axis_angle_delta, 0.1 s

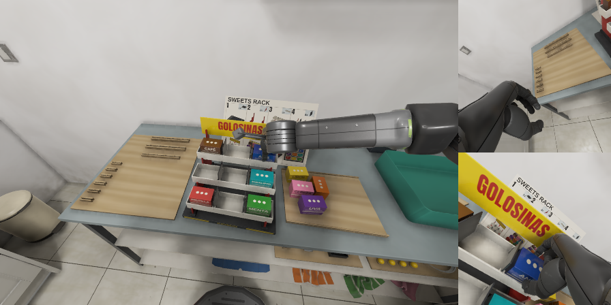R 538 -77 204, 19 0 -98, 98 -9 19, 31, tips 15 14 124, 15 76 125, 6 44 63, -10 42 56, -22 42 51. L 167 481 291, 0 0 -100, -96 -29 0, 18, tips 13 -29 124, 21 -62 125, 4 -62 125, -10 -40 66, -22 -39 60. Base. Camera 86 9 610, 73 7 -68, 9 -100 0

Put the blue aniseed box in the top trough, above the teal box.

right position: -0.1 0.0 1.4; gripper: 3.4; thumb: 0.0 -0.3 0.0; index: 0.0 0.4 0.0; middle: 0.0 0.0 0.1; ring: 0.0 0.0 0.0; little: 0.0 0.0 0.0
left position: 0.0 0.0 0.0; rotation: 0.61 -0.79 -0.02 0.1; thumb: 0.1 0.0 0.0; index: 0.0 0.0 0.0; middle: 0.0 0.0 0.0; ring: 0.0 0.0 0.0; little: 0.0 0.0 0.0
base: 0.0 0.0 0.0
